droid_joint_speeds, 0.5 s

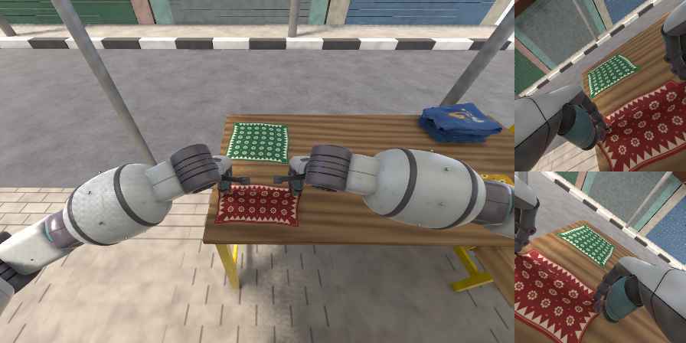R joints 83 51 -75 131 32 -86 77, 597 -122 894, -1 0 -100, 100 -1 -1, 0, tips 22 50 152, 31 68 154, 6 68 153. L joints 66 44 -56 131 25 -94 65, 599 104 893, 1 1 -100, -100 0 -1, 0, tips 21 -54 151, 29 -67 154, 6 -64 152. Torso joints 459. Base. Head 0 48. Camera 205 0 1415, 67 0 -74, 0 -100 0

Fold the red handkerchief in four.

[0.08, 0.03, 0.06, 0.13, 0.13, -0.11, 0.01, 1.00, 0.000, 0.000, 0.000, 0.000, 0.000, 0.000, 0.000, 0.000, 0.000, 0.06, 0.00, 0.08, 0.12, 0.13, -0.15, 0.00, 1.00, 0.000, 0.000, 0.000, 0.000, 0.000, 0.000, 0.000, 0.000, 0.000, 0.002, 0.000, 0.000, 0.000, 0.00, 0.00]
